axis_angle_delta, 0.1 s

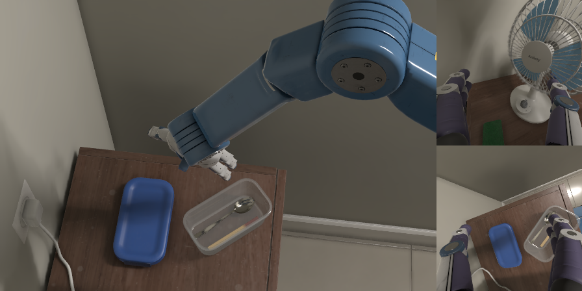R 596 -359 168, 11 -36 -93, -94 28 -22, 126, tips 0 -75 146, 12 74 147, -12 74 147. L 519 234 254, 89 -39 -24, -40 -92 -1, 126, tips 0 75 145, 12 -74 147, -12 -74 147. Camera 491 224 1304, 5 -47 -88, -99 -11 1

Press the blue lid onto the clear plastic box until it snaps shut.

right position: 0.8 0.4 -0.4; rotation: -0.45 0.12 0.89 3.5; thumb: 0.0 0.0 0.0; index: 0.0 0.0 0.0; middle: 0.0 0.0 0.0
left position: -0.1 -0.1 0.1; rotation: 0.47 -0.70 -0.54 0.1
